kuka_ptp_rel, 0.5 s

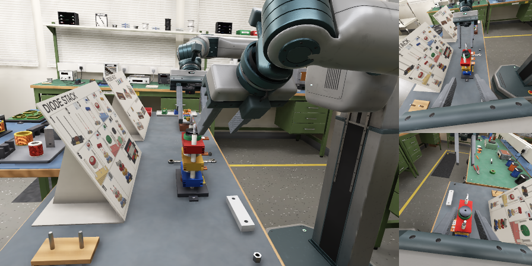R joints 92 21 -97 92 -74 37 -20, 656 132 192, 10 73 -67, 99 -13 0, 56. L joints 84 61 -79 74 -47 80 -76, 658 363 232, 5 -76 -65, -100 -7 0, 56. Torso joints 683. Camera 819 830 365, -25 -93 -29, -97 24 5

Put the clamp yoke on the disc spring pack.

R: PTP_REL {A1 2.60, A2 12.07, A3 3.08, A4 9.98, A5 3.49, A6 4.45, A7 -1.90}
L: PTP_REL {A1 -9.31, A2 3.38, A3 -2.56, A4 2.94, A5 0.31, A6 -3.95, A7 -11.45}
